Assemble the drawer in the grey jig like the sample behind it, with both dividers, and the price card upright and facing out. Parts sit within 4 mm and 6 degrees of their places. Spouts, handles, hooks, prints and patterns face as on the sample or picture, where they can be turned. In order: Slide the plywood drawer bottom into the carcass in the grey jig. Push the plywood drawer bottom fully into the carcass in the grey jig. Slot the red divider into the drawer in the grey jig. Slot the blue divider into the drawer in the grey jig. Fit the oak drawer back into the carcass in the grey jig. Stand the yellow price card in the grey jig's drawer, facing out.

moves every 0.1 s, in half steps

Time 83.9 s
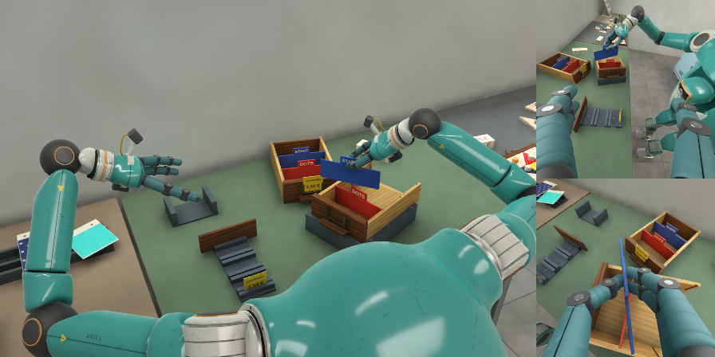C535 R550689530442569543556496583000t500491645i512506646m488506646e639680466 L451652463584545529538488408126t500575645i512426647m488426647e402676389

R576520536501534498500e534498467
R567528532501530498500e526504470
R554532526500524500500e518510475
R537530516500516500500
R520522509500508500500
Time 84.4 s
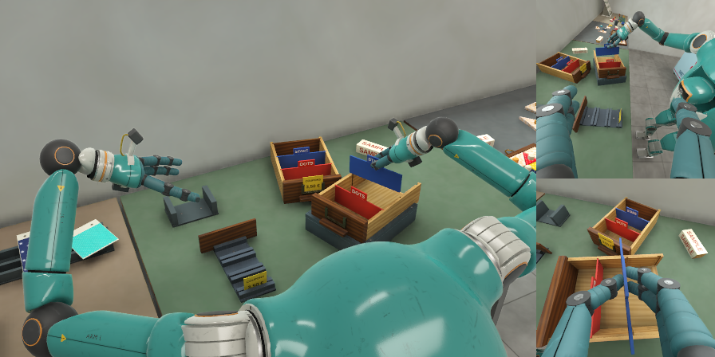C535 R567696538454569556574496567000t500491645i512506646m488506646e646681459 L451653463584545529538487408126t500575645i512426647m488426647e402676389

R509510504501504498500
hold
hold
hold
R498500504498504499500
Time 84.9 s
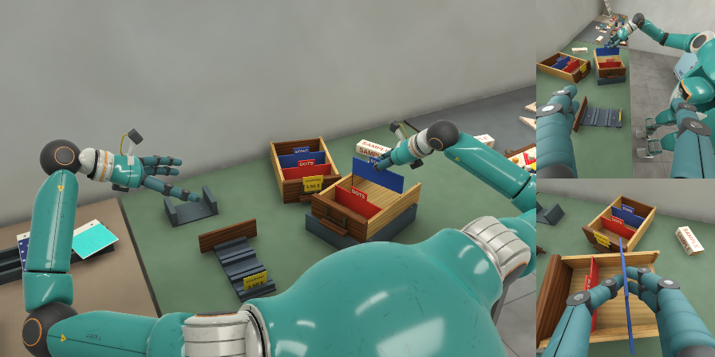C535 R568697538456569557576495565000t500491645i512506646m488506646e646682458 L451653463584545529538487408126t500575645i512426647m488426647e402676389

R498500505498506499500
R498502504
R499508502
R500510500
R500510500t500525485i500476486
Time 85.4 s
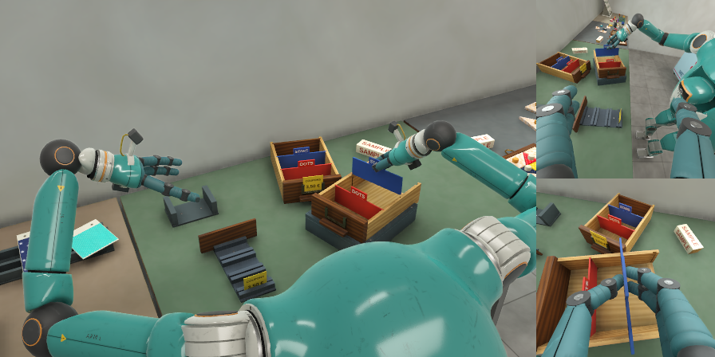C535 R568698539457570557577495563000t500491645i512506646m488506646e645682459 L451653463584545529538487408126t500575645i512426647m488426647e402676389

R497506501
R497502503
R499502502502500501500
R503504499503500503500
R503506497505500504500
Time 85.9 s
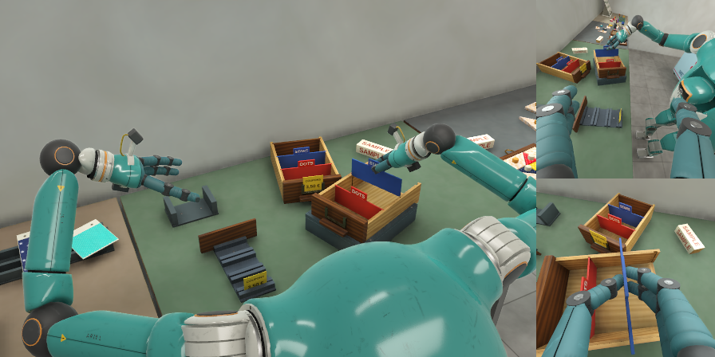C535 R568700539457569558577496563000t500491645i512506646m488506646e645683458 L451653463584545529538487408126t500575645i512426647m488426647e402676389

R503508497505500504500
R501508498503500503500
R500504500
R500502500
hold
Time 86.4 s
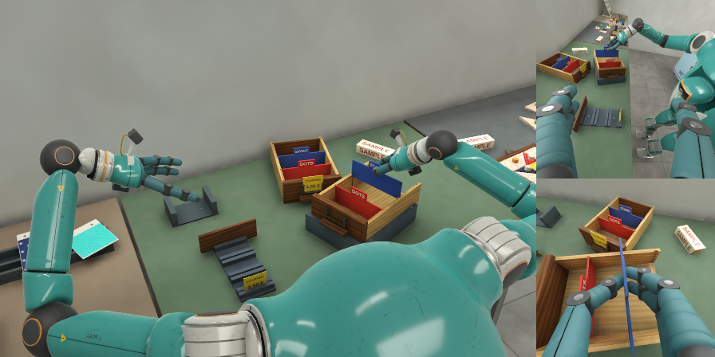C535 R568701539455567560577496563000t500491645i512506646m488506646e646685456 L451653463584545529538487408126t500575645i512426647m488426647e402676389

hold
R500506500
R500514500
R500526500
R500536500
R498540499
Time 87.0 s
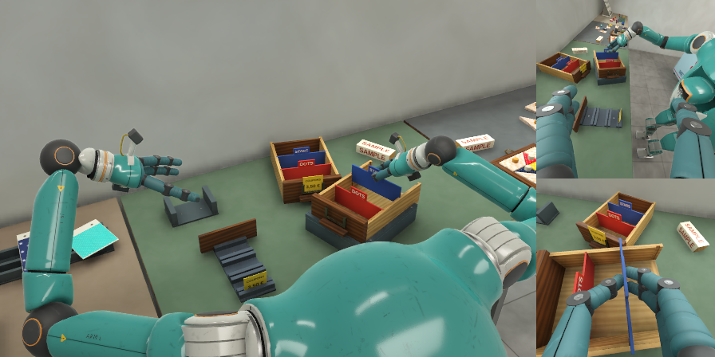C535 R568706539455567560577496563000t500491645i512506646m488506646e646688455 L451653463584545529538487408126t500575645i512426647m488426647e402676389

R500536500
R500528500
R500520500
R500514500
R500508500
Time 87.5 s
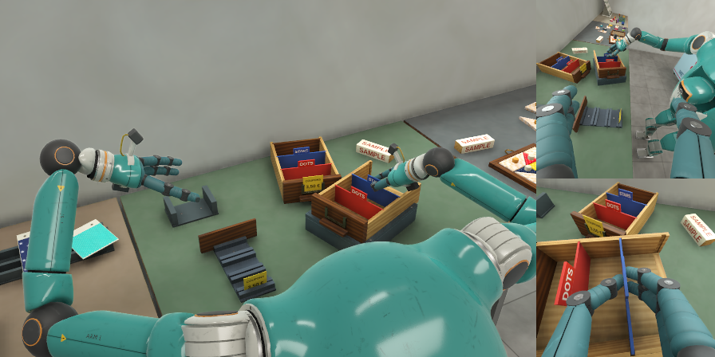C535 R568713539455566560577496563000t500491645i512506646m488506646e646691453 L451653463584545529538487408126t500575645i512426647m488426647e402676389

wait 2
Rt500513494i500487494m500490495
Rt500499500i500499500m500499500
Rt500499500i500501500m500501500
Rt500498500i500503500m500503500
Rt500497500i500504500m500504500
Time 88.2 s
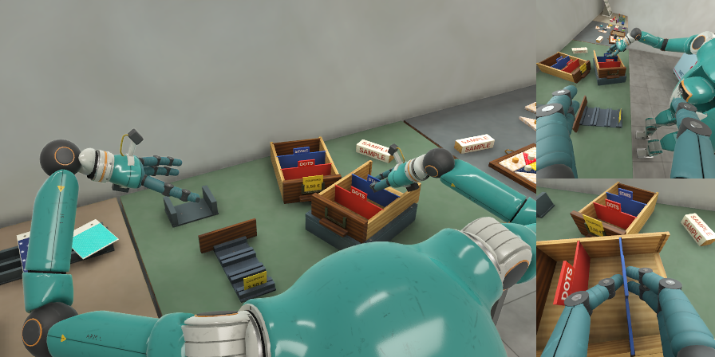C535 R568714539455567560577496563003t500488645i512508647m488509646e646691453 L451653463584545529538487408126t500575645i512426647m488426647e402676389

Rt500492500i500510500m500509500
Rt500485500i500517500m500516500
Rt500488500
hold
hold
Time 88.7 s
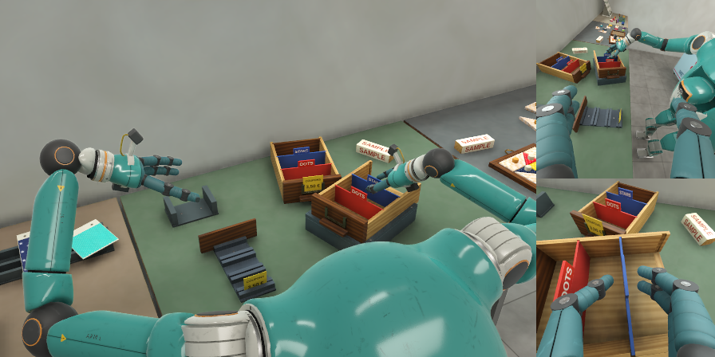C535 R568714539455567560577496563034t500474645i512525647m488525646e646691453 L451653463584545529538487408126t500575645i512426647m488426647e402676389

hold
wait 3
R500494500
R500482500
R495468498500498500500
R485456495500494500500
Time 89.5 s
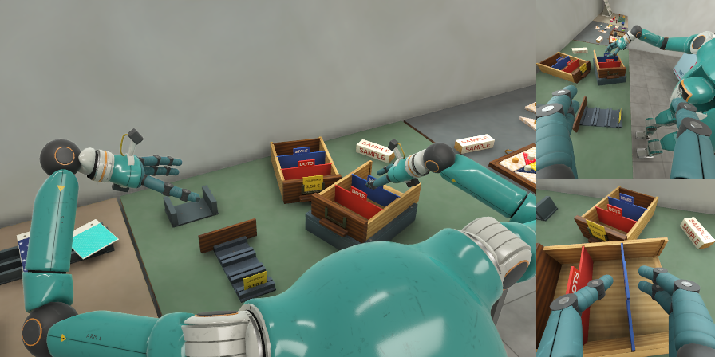C535 R568710539455567559577496564035t500474645i512526647m488525646e646689454 L451653463584545529538487408126t500575645i512426647m488426647e402676389

R464454493500486500500e486486527
R440464487501478498500
R420478482499472497500
R409488479499468497500
R401494478500464500500
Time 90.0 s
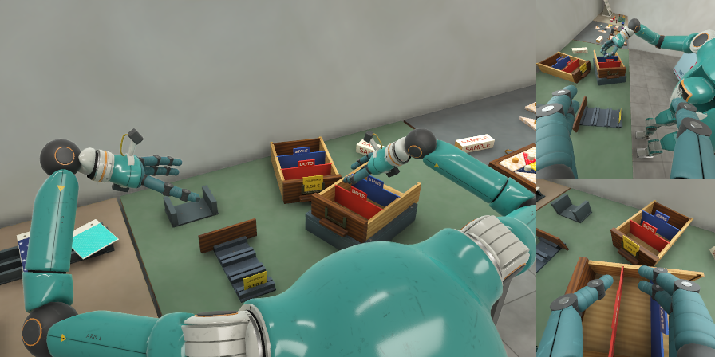C535 R547702534443568546559495581035t500474645i512526647m488525646e639687464 L451653463584545529538487408126t500575645i512426647m488426647e402676389

R397496476500462500500
R399494477499464497500e431512546
R401494478499464497500e428512544
R399496477500464500500
R397500476500464500500
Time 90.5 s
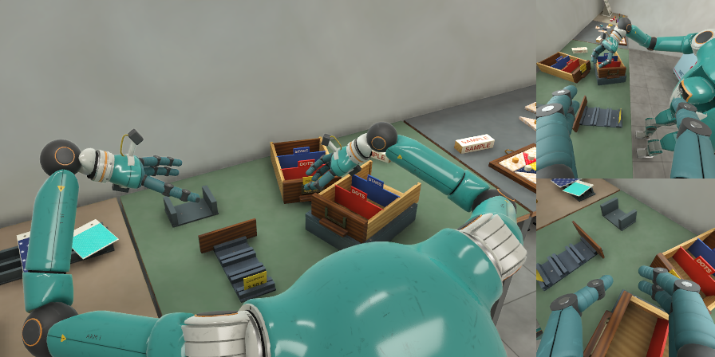C535 R519701527431568524528495596035t500474645i512526647m488525646e620689476 L451653463584545529538487408126t500575645i512426647m488426647e402676389

R399500477501464498500
R399504477499464497500
R399510477498464499500
R401516478500464500500
R400518479500464500500
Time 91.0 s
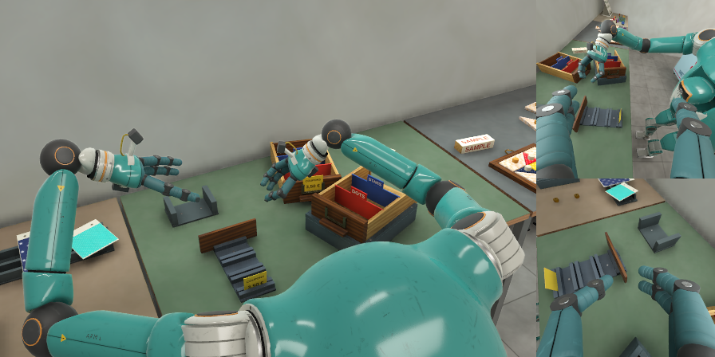C535 R491704520428570499494495600035t500474645i512526647m488525646e595688485 L451653463584545529538487408126t500575645i512426647m488426647e402676389

R400518479501466498500e393492509
R404524479501468498500
R412530481501470498500
R430540484500476500500
R452548490500484500500
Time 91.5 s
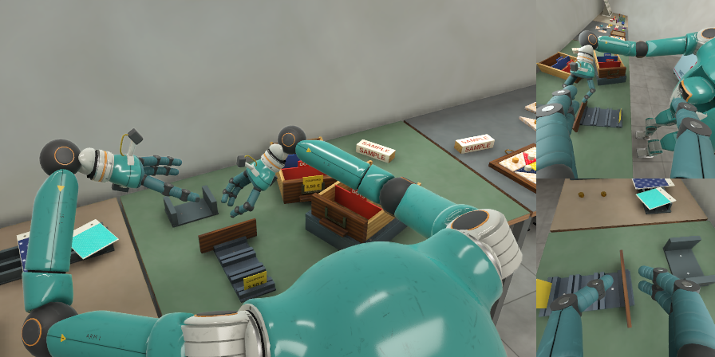C535 R468712515432570479467496594035t500474645i512526647m488525646e569685485 L451653463584545529538487408126t500575645i512426647m488426647e402676389

R476548496500492500500
R492536499
R500524500
hold
hold
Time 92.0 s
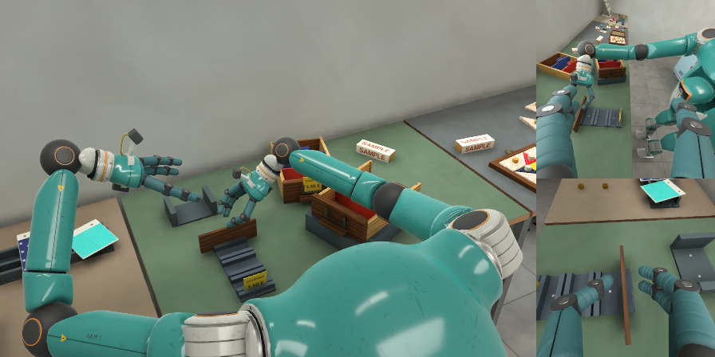C535 R466719514433570478465496593035t500474645i512526647m488525646e564687483 L451653463584545529538487408126t500575645i512426647m488426647e402676389

hold
R500510500t500504500i500495500m500496500
R500522500
R503536499t500504500i500495500
R503544499t500504500i500495500m500496500
R503540499t500504500i500495500m500496500
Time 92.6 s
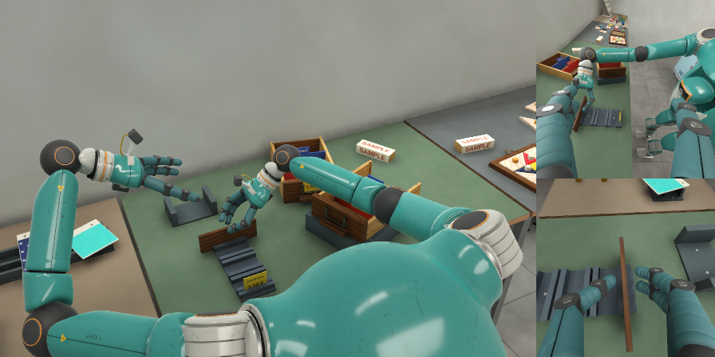C535 R466726514433570478465496594025t500479645i512520647m488521646e564690482 L451653463584545529538487408126t500575645i512426647m488426647e402676389

R500528500t500504500i500495500m500496500
R500512500t500504500i500495500m500496500
Rt500504500i500495500m500496500
R500500500t500504500i500495500m500496500
Rt500504500i500495500m500496500
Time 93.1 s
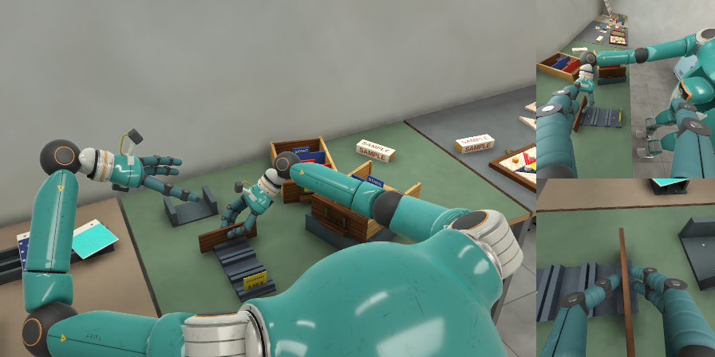C535 R466730514433570478465496594012t500485645i512513647m488515646e564691481 L451653463584545529538487408126t500575645i512426647m488426647e402676389

Rt500504500i500495500m500496500
Rt500504501i500495500m500496501
Rt500499500i500499499m500496500
Rt500499500i500500499m500495500
Rm500495500
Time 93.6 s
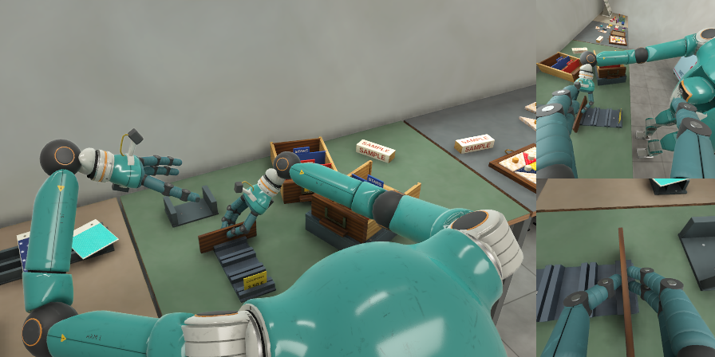C535 R466730514433570478465496594006t500486646i512509647m488510647e564691481 L451653463584545529538487408126t500575645i512426647m488426647e402676389

Rt500502500i500499500m500499500
Rt500513495i500491497m500493496
Rt500523488i500483492m500485491
Rt500528483i500478488m500479488
hold
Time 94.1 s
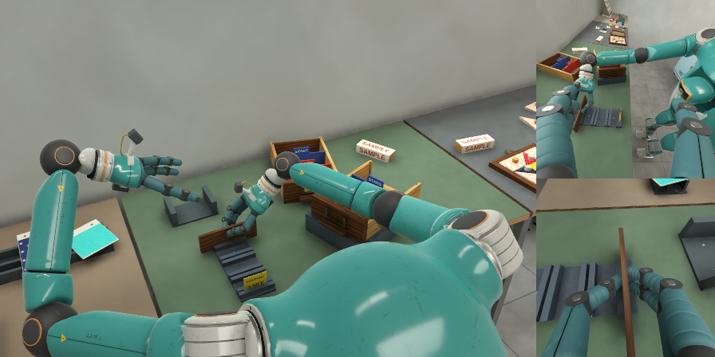C535 R466730514433570478465496594001t500489645i512508646m488508646e564691481 L451653463584545529538487408126t500575645i512426647m488426647e402676389

Rm500479489
hold
Rt500526485
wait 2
R500488500
R500472500
R500448500
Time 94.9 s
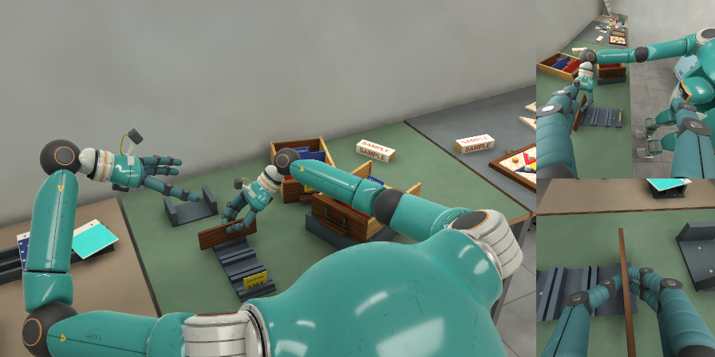C535 R466726514433570478465496594001t500490645i512508646m488508646e564690482 L451653463584545529538487408126t500575645i512426647m488426647e402676389

R504430500
R514420504500504500500e516476514
R527420508500508500500e528480515
R548430515500514500500e550486516
R567444521498520499500e568494515
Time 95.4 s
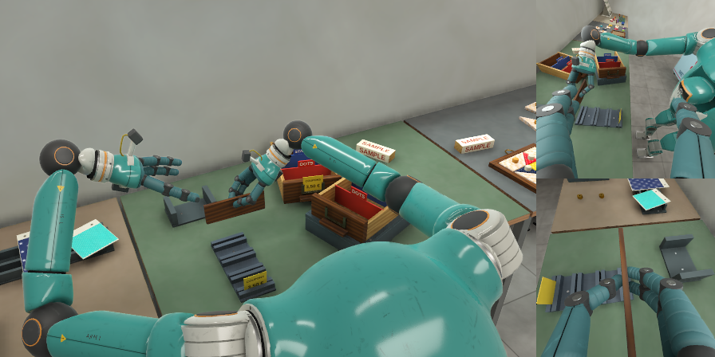C535 R474706517431571484473495596001t500490645i512508646m488508646e572685486 L451653463584545529538487408126t500575645i512426647m488426647e402676389

R583454526498524499500
R591460527498526499500
R593462528500526500500
R593466528500526500500
R592474530498528499500
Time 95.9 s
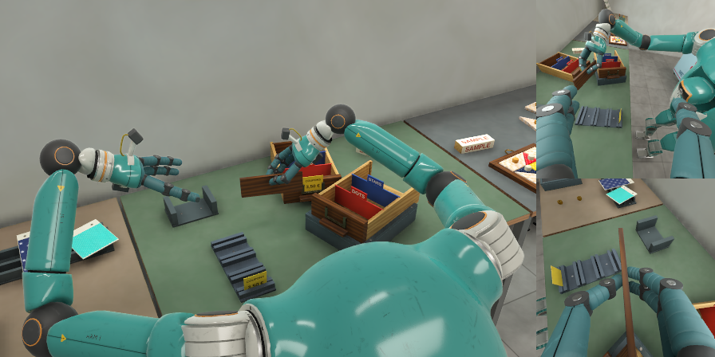C535 R499695525429571501498496600001t500490645i512508646m488508646e595683487 L451653463584545529538487408126t500575645i512426647m488426647e402676389

R594482531498528499500
R597492532501530498500e577500480
R598498531501530498500
R600500531498530499500
R599498533498530499500
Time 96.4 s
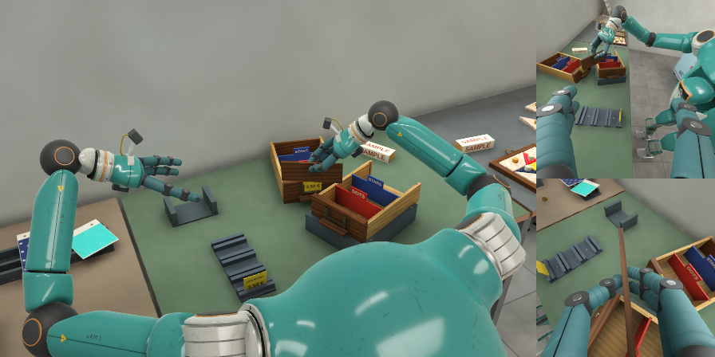C535 R526693534433571521526496596001t500490645i512508646m488508646e617682481 L451653463584545529538487408126t500575645i512426647m488426647e402676389

R600500531500530500500
R600502531500530500500
R597502532501528498500e557490466
R597500532501530498500e550490466
R597500532498530499500
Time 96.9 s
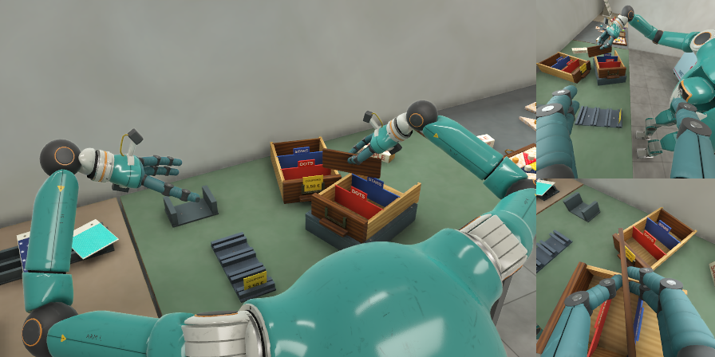C535 R554693543442572539552496585001t500490645i512508646m488508646e634679471 L451653463584545529538487408126t500575645i512426647m488426647e402676389

R597500532498530499500
R595510532500530500500
R592516530501528498500
R578524526501524498500
R563530521500520500500
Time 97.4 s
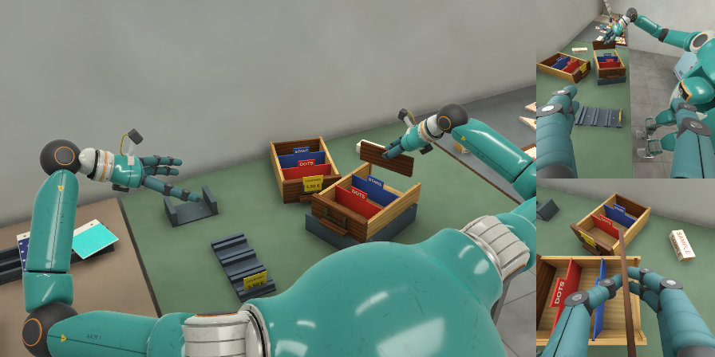C535 R578697551454572552572496570001t500490645i512508646m488508646e645676462 L451653463584545529538487408126t500575645i512426647m488426647e402676389

R544528515500514500500
R526518510501508498500
R512508503
R504502502500502500500
hold
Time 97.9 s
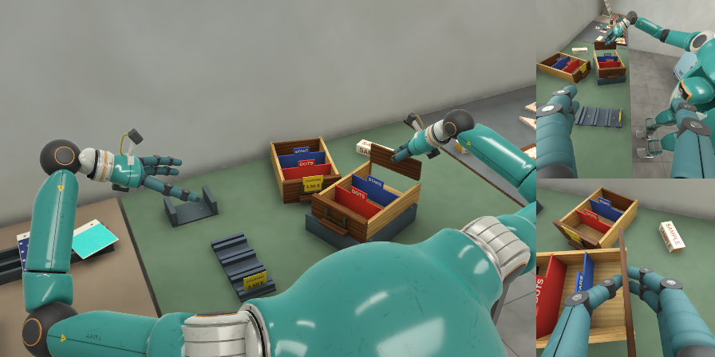C535 R584701553457572555576495565001t500490645i512508646m488508646e647676460 L451653463584545529538487408126t500575645i512426647m488426647e402676389

hold
R498500499t500525485i500478488
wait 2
R497500501498500499500
R497500501498502499500
R497504501e495508502
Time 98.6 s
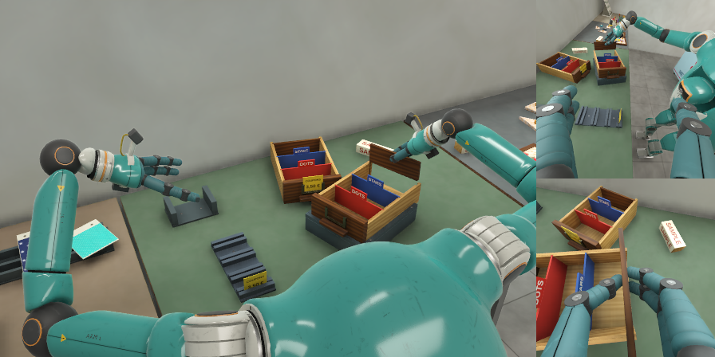C535 R583701553458573554576496565001t500490645i512508646m488508646e646676460 L451653463584545529538487408126t500575645i512426647m488426647e402676389

R500508500
R500508500
R500508500
R497504501
R497502503
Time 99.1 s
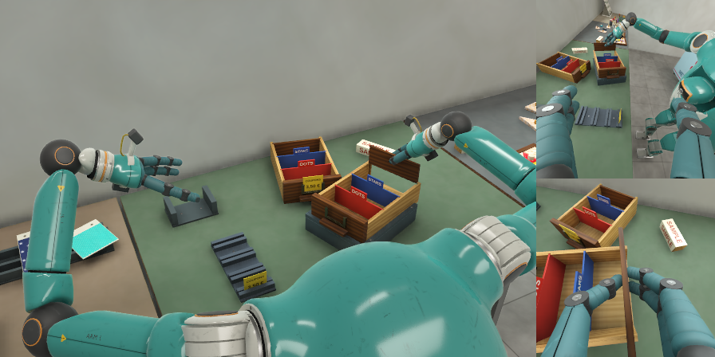C535 R583703553458573554576496565001t500490645i512508646m488508646e646678460 L451653463584545529538487408126t500575645i512426647m488426647e402676389

R499504502501500503500
R500506500503500503500
R500508500505500504500
R499500502500500500500
hold
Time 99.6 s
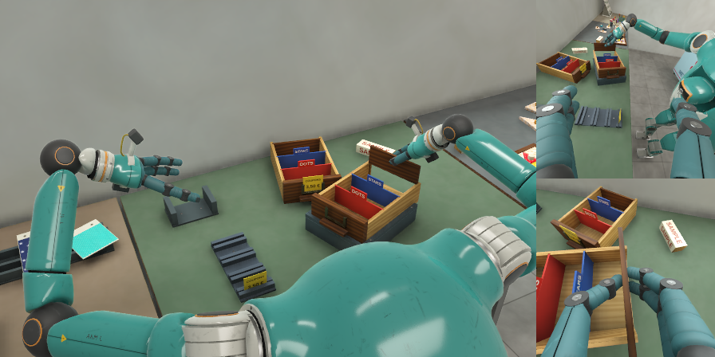C535 R583703553457571555576496565001t500490645i512508646m488508646e646679459 L451653463584545529538487408126t500575645i512426647m488426647e402676389

hold
hold
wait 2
R497498501
R497494501
R499492502
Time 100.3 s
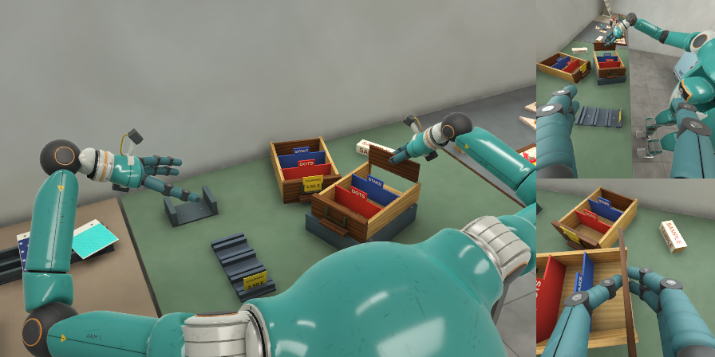C535 R583702553457572555576496565001t500490645i512508646m488508646e646678460 L451653463584545529538487408126t500575645i512426647m488426647e402676389

R500490500
hold
hold
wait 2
R501500503498500499500
R501500503497500497500
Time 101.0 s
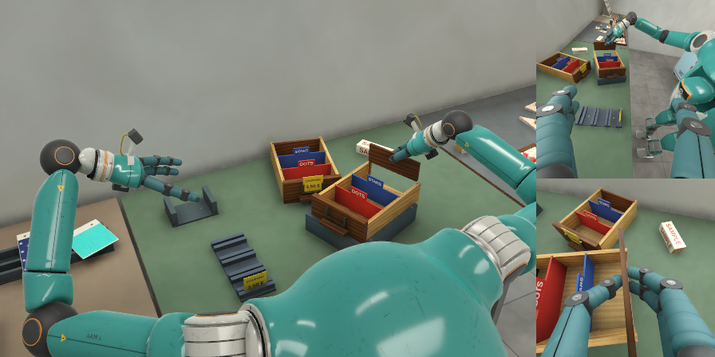C535 R583701553457572555576496565001t500490645i512508646m488508646e646678460 L451653463584545529538487408126t500575645i512426647m488426647e402676389

R500502500
R500506500
R500508500
R500506500
R497504501
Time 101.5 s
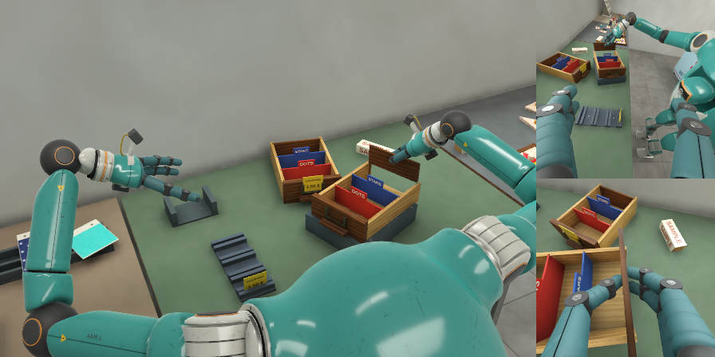C535 R583702554458573554576496565001t500490645i512508646m488508646e646678460 L451653463584545529538487408126t500575645i512426647m488426647e402676389

R497502503
R497504501501500503500
R500506500505500504500
R501508498505500504500
R501508498505500504500
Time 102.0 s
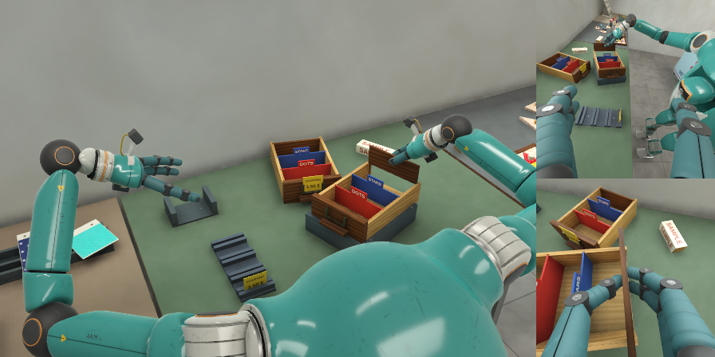C535 R583704554456571556576496565001t500490645i512508646m488508646e646679459 L451653463584545529538487408126t500575645i512426647m488426647e402676389

R500508500503500503500t500524486i500477487
R500510500
R500500500
hold
hold
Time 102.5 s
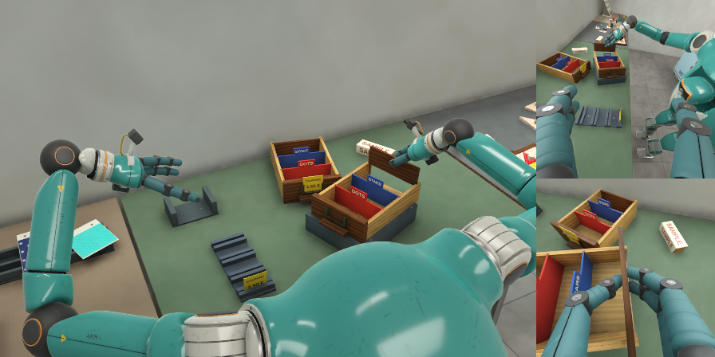C535 R583704553455569557576496565001t500490645i512507645m488508646e647680458 L451653463584545529538487408126t500575645i512426647m488426647e402676389

hold
hold
hold
R499502502
R499506502
R499514502
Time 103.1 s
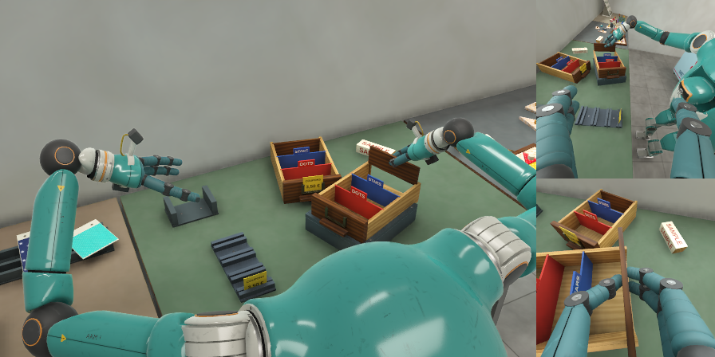C535 R583704553455569557576496565001t500490645i512507645m488508646e647680458 L451653463584545529538487408126t500575645i512426647m488426647e402676389

R499522502
R497526501499500497500
R497528503497498497500
R496524505i500478489m500478489
R495524506496500498500
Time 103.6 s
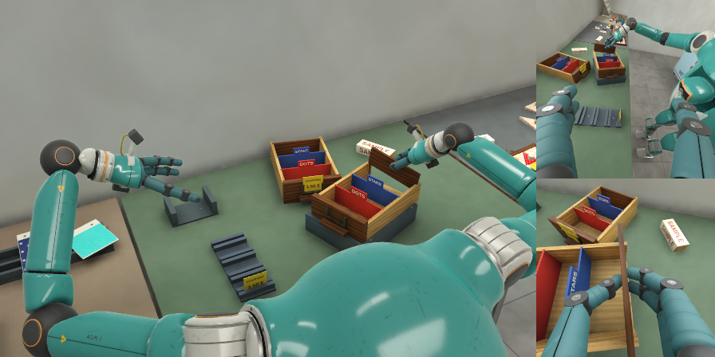C535 R584707553455569557576495565001t500489644i512507645m488508646e647681457 L451653462584545529538488408126t500575645i512426647m488426647e402676389

hold
Rt500526485i500480491m500479489
hold
hold
hold
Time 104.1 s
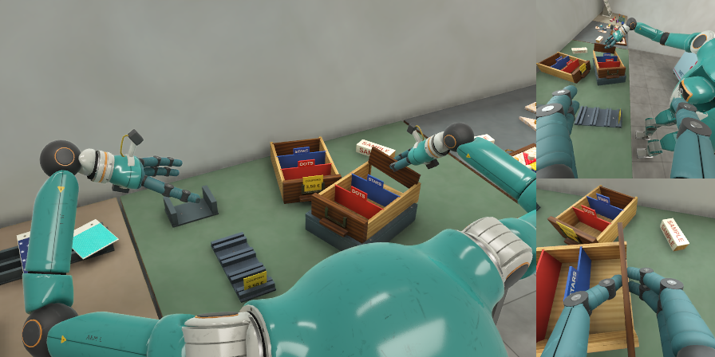C535 R584707553456569557576496565001t500490644i512507645m488508646e647681457 L451653462584545529538487408126t500575645i512426647m488426647e402676389

R493524506
R492530508
R492538508494500495500
R491548509492500494500
R491560509490500493500
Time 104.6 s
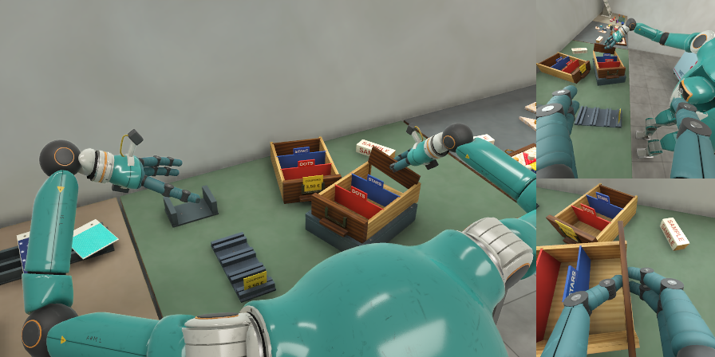C535 R583708553456570557576495565000t500491643i512508645m488508646e646681458 L451652462584545529538488408126t500575645i512426647m488426647e402676389

R493572510490500493500
R493582510
R497582507
R502558501496500498500
R505556498497500501500
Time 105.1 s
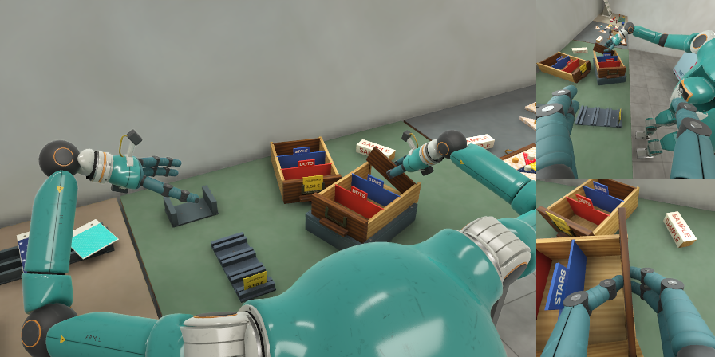C535 R582714554457570557576494565001t500492643i512509646m488509646e645684458 L451653462584545529538487408126t500575645i512426647m488426647e402676389

R505560498
R505560498492500499500
R506560496
hold
hold
R505554498491500496500
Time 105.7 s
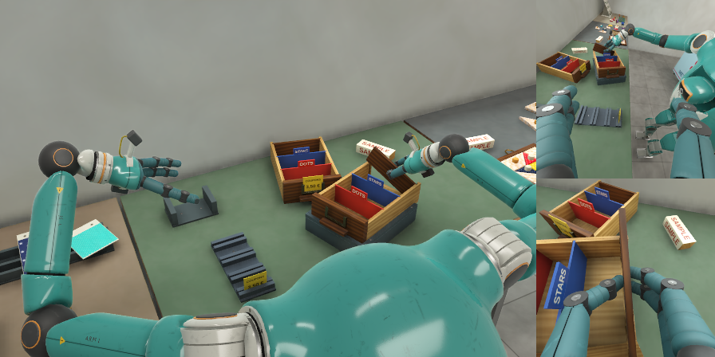C535 R582714554455567558576495565000t500492643i512509646m488509646e645685457 L451653462584545529538487408126t500575645i512426647m488426647e402676389

R505544498493500497500
R503532499495500498500
R502518501496500498500
R499508502498500499500
R496500505500500500500
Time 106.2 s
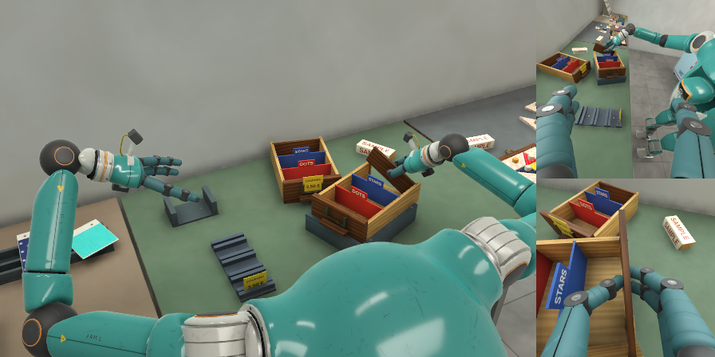C535 R582714554455568558576494565001t500491643i512509646m488509646e646685457 L451653463584545529538487408126t500575645i512426647m488426647e402676389

R495496506498500499500
R495490506494500495500
R497482501487500485500
R501478498479500478500e478466539
R503476499476500476500
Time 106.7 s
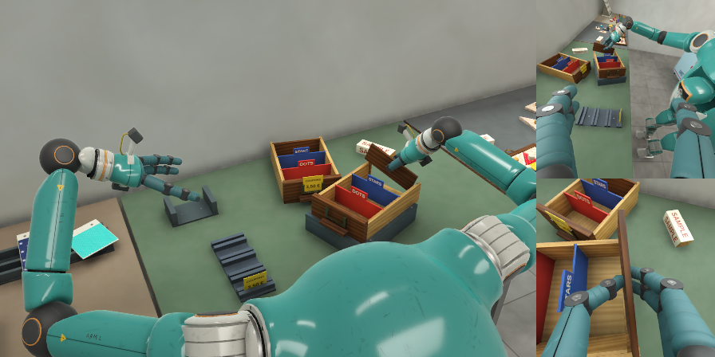C535 R581709555464579550575493565001t500492643i512509647m488509647e643679463 L451652462584545529538488408126t500575645i512426647m488426647e402676389

R500476500474500475500i500477488
R503476499476500476500
R503478497479500478500
R504486495485500485500
R504494495491500491500
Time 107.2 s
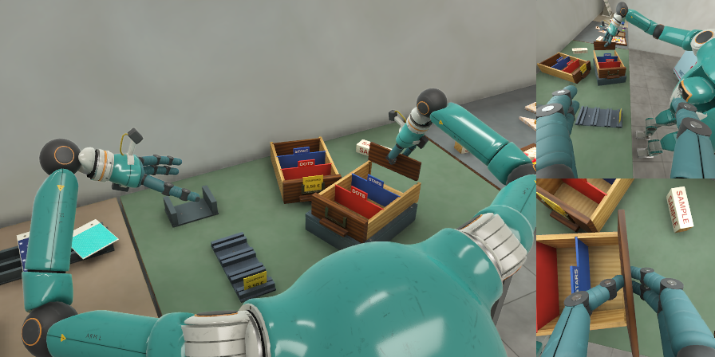C535 R582703554479592534574492567001t500491643i512509647m488509647e634671474 L451652463584545529538488408126t500575645i512426647m488426647e402676389

R504502495
hold
R500502500
hold
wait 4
R500504500
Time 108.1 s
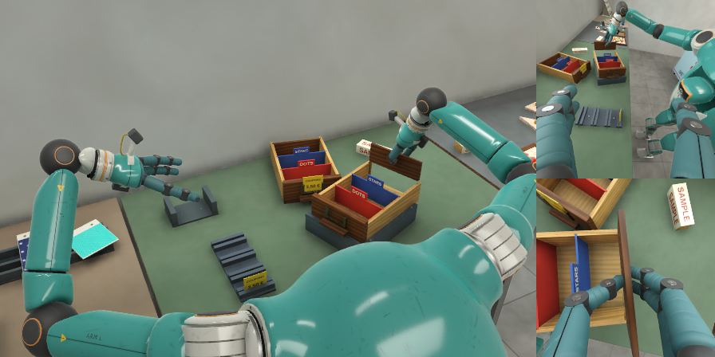C535 R583704553480592534574492567001t500491643i512509647m488509647e634670474 L451653463584545529538487408126t500575645i512426647m488426647e402676389

hold
R500504500
hold
hold
R498500499499502497500
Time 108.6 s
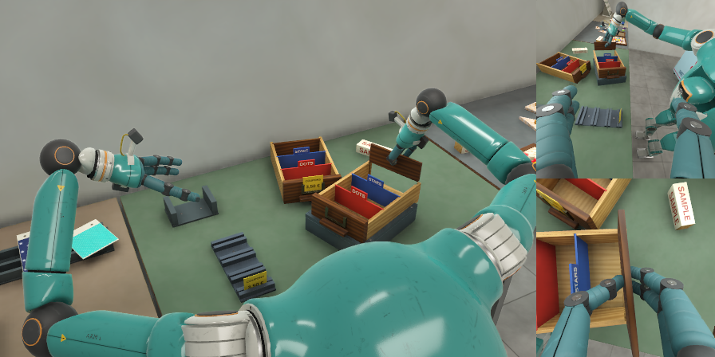C535 R583704554480592534574492567001t500491643i512509647m488509647e634670474 L451653463584545529538487408126t500575645i512426647m488426647e402676389

R497500501501504494500
R495502502503504493500
R497502501502502495500
hold
R500500500
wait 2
